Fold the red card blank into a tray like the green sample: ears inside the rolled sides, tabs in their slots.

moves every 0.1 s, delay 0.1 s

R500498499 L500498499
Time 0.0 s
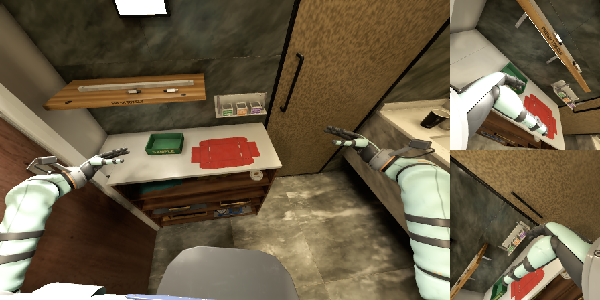C549 R587584333408497539536527589081t513490603i518589604m503590605e613615230 L418603329590508542542458420081t513510603i518411604m503411605e393611221

B501497502
L500499499 B503489508
B506478516
B510468523
B513459530
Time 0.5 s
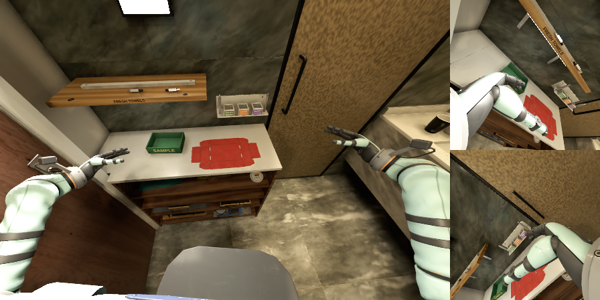C549 R588583333408497539537527589081t513490603i518589604m503590605e614615229 L419603330590508542541458419081t513510603i518411604m503411605e394611222

B516451536
B517446540
R500500501 B519442543
B520439545
B520439545
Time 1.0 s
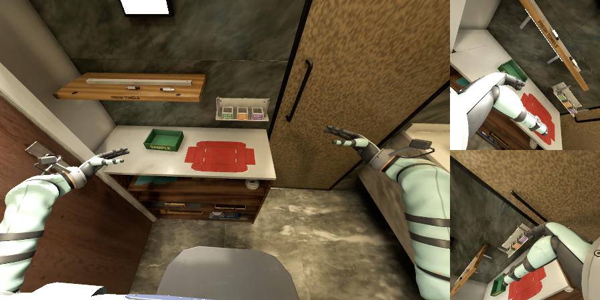C549 R587584333408497539536527589081t513490603i518589604m503590605e610615228 L418603330590508542542458420081t513510603i518411604m503411605e390611223

B519440544
B518443542
B517449538
B514457532
B511465526
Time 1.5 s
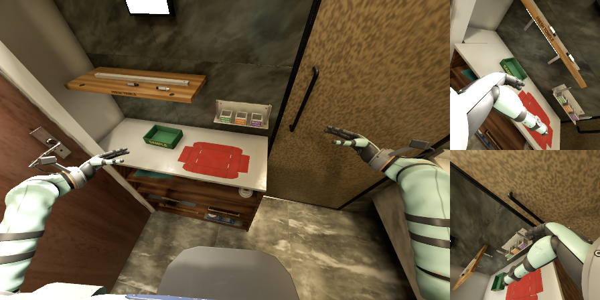C549 R586584333408497539536527589081t513490603i518589604m503590605e609615228 L418602329590509542542458420081t513510603i518411604m503411605e389611222

B508474519
B504485511
hold
hold
hold
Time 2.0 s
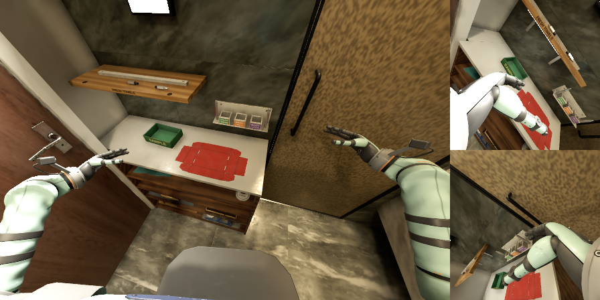C549 R586584333408497539536527589081t513490603i518589604m503590605e612615230 L417602329590509542542458420081t513510603i518411604m503411605e392611220

hold
hold
hold
hold
hold
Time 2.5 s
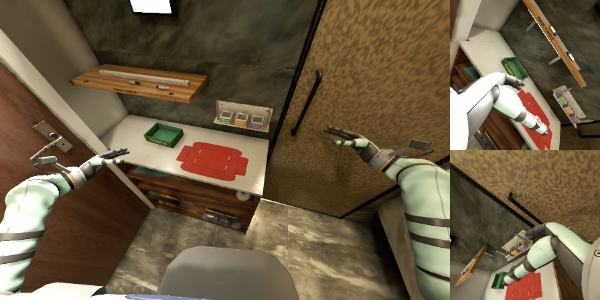C549 R587584333408497539536527589081t513490603i518589604m503590605e613615230 L418603329590508542542458420081t513510603i518411604m503411605e393611221

hold
L499499500
L501503505502501503500
L506513515505502509500
L513525528508505516500
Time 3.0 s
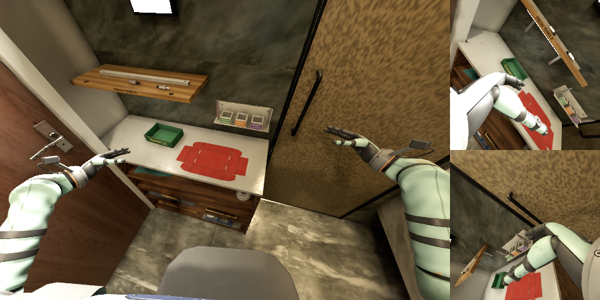C549 R587584333408497539536527589081t513490603i518589604m503590605e614615230 L419604331590511542542461418081t513510603i518411604m503411605e394612222

L524536540511509523500e520520541
L539544551513513531500e529521553
L557547557515518538500e535517563
L574544557517523543500e540510567
L586537553520528547500e544502568
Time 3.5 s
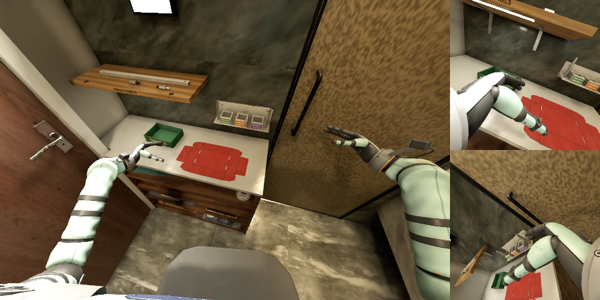C549 R587584333408497539536527589081t513490603i518589604m503590605e614615230 L440629357582551526528504404081t513510603i518411604m503410605e407621247

L588526545522531548500e545493564
L582516535522531546500e543487556
L570507526520528540500e538484546
L551501518517522531500e530485533
L531498510512514521500e520489520
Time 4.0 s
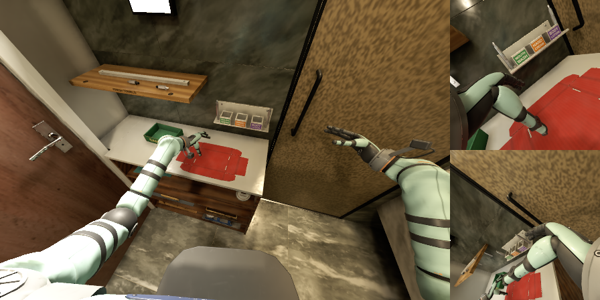C549 R586584333408497539536527589081t513490603i518589604m503590605e613615229 L481641377533591523456537418081t513510603i518411604m503410605e429617278

L514497504506507510500e509495510
L503498500502502503500e503498504
L499498499
hold
hold
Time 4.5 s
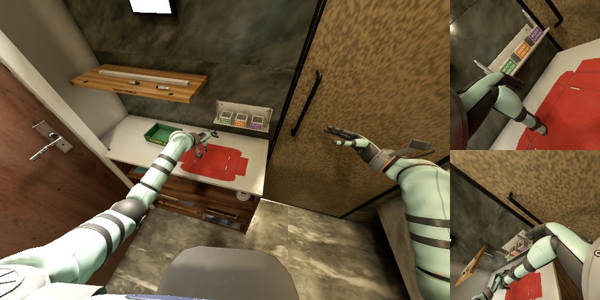C549 R586584333408497539536527589081t513490603i518589604m503590605e613615230 L487641379522593528443536426081t513510603i518411604m503410605e435615284

hold
hold
L498497498
hold
hold
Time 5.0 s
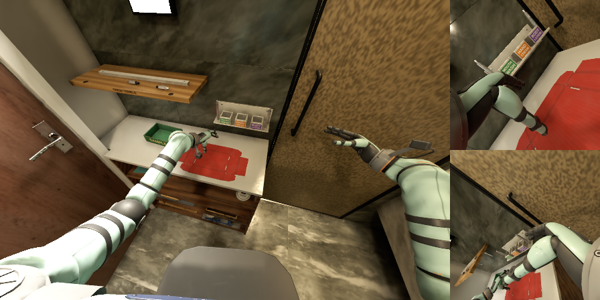C549 R586584333408497539536527589081t513490603i518589604m503590605e613615230 L486641379522593528444536426081t513510603i518411604m503410605e434615284

hold
Lm500501500
Li498500500m500516499
Li497500500m500537488
Li496500500m501548468
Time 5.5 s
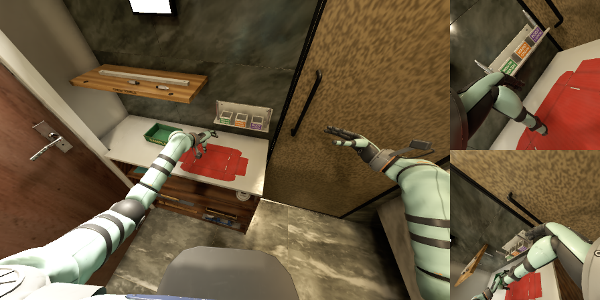C549 R586584333408497539536527589081t513490603i518589604m503590605e613615230 L486641379522593528444536426081t513510603i517411604m503419605e434615284

Li497500500m502537463
Li498500500m501517472
hold
Lm500502494
Lm500500496
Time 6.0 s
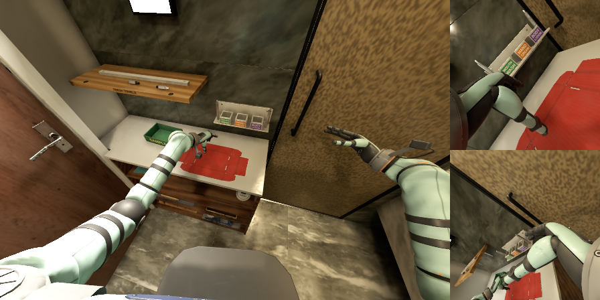C549 R586584333408497539536527589081t513490603i518589604m503590605e613615230 L486641379522593528444536426061t513511603i513411604m505463566e434615284

R497500500500500499500
R489505506501498494500
R475514514504495487500e498501516
R460525521507492479500e497500524
R446534526509488470500e495499532
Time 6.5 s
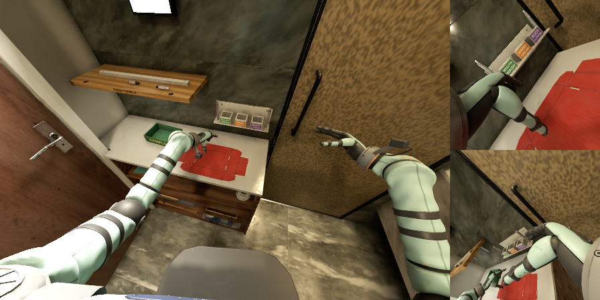C549 R579590338406508534535518592081t513490603i518589604m503590605e612615233 L486641379522593528444536426061t513511603i513411604m505463563e434615284

R435541526512484462500e493496539
R429546521516481457500e492494541
R430548515520478454500e491492542
R436548509523475452500e490489541
R446544504523474454500e490487537
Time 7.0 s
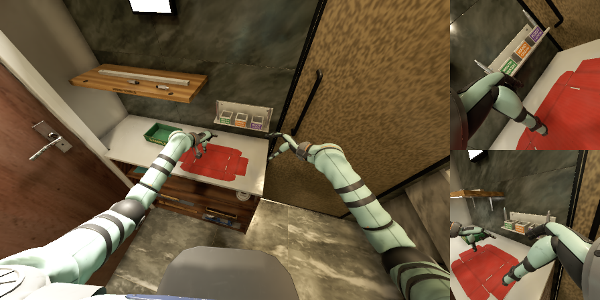C549 R544617349429568516497475597081t513490603i518589604m503590605e608613253 L487641379522593528444536426061t513511603i513411604m505463563e434615283

R459538500522476459500e491487532
R472530499519479466500e493488525
R483520499514485476500e495490518
R491510499508491487500
R497502498503496495500
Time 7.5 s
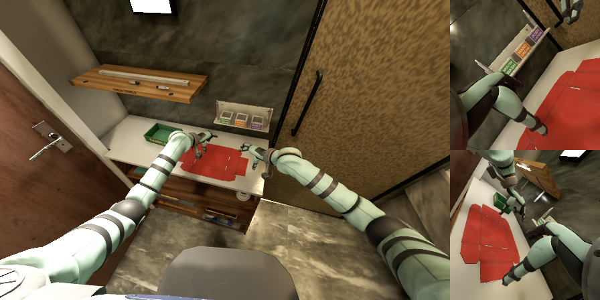C549 R528635350474593526443463574081t513490603i518589604m503590605e604607268 L487641379522593528444536426061t513511603i513411604m505463563e435615283

hold
R500498499
hold
hold
hold
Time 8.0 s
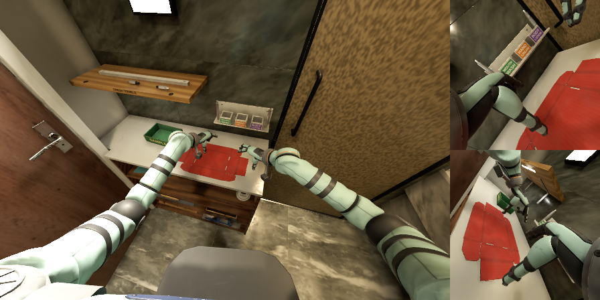C549 R528636350476593527441464572081t513490603i518589604m503590605e604606269 L487641379522593528444536426061t513511603i513411604m505463563e434615283

R499497498
hold
hold
R500498499
Rm500498500
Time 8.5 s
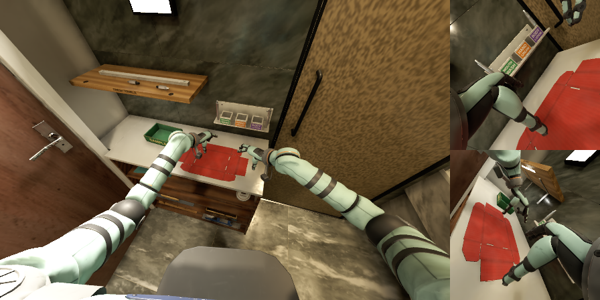C549 R528635350476593527441464572081t513490603i518589604m503590605e604606269 L487641379522593528444536426061t513511603i513411604m505463563e434615283

Ri498500500m500484499
Ri496500500m500463488
Ri496500500m501453468
Ri497500500m502463463
Rm502483472
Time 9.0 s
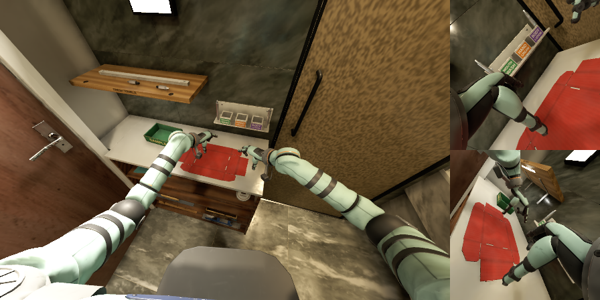C549 R528635350476593527441464572065t513490603i514589604m504546586e604606269 L487641379522593528444536426061t513511603i513411604m505463563e434615283

hold
Rm500498494
Rm500500496
L500498499
R500498499e500502502 L500497499e500503502
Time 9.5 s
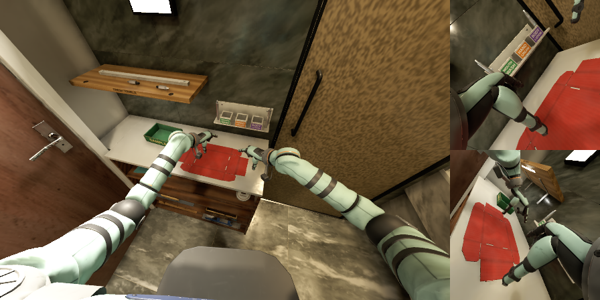C549 R528635350476593527441464572061t513489603i513589604m505536564e604606269 L487641379522593528444536426061t513511603i513411604m505463563e434615283

R500497499e501505503 Le500507503
Re502507504 Le499510503
Re503508505 Le498511504
Re503510506 L500497499e498513505
Re504512507 Le498516506
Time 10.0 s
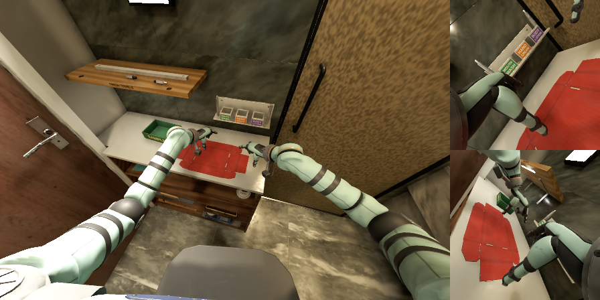C550 R528630348476593527441464572061t513489603i513589604m505537563e605604269 L486636377522593528444536426061t513511603i513411604m505463563e434614282

R500497499e505513509 Le497517507
Re505513510 Le497518508
R499497499e504513510 Le498519508
Re504514511 Le498518509
Re504514511 Le498518510
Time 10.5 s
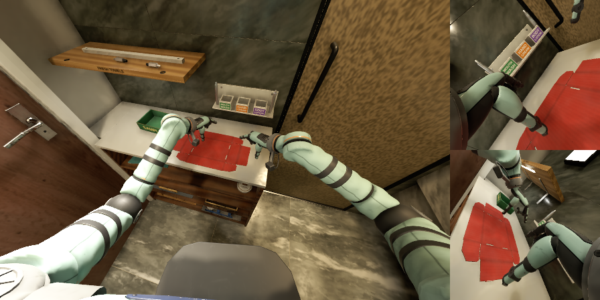C552 R528618343476593527441464572061t513489603i513589604m505537563e607600268 L486624372522593528444536426061t513511603i513411604m505463563e432612280

Re504513512 Le498518511
Re504513513 Le498518511
Re504513513 Le498518512
Re504513513 Le498518513
R500499499e503511512 Le499516512
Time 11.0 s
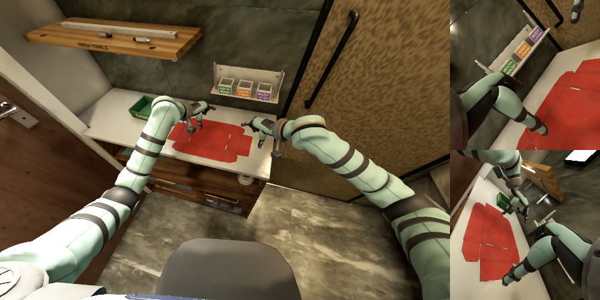C555 R527604336476593527441464572061t513489603i513589604m505537563e609594267 L486610365522593528444536426061t513511603i513411604m505463563e430609278

Re502509511 Le499513510
Re502507509 L500499499e499510508
Re501506507 Le500508507
R499500499 L500499499
hold
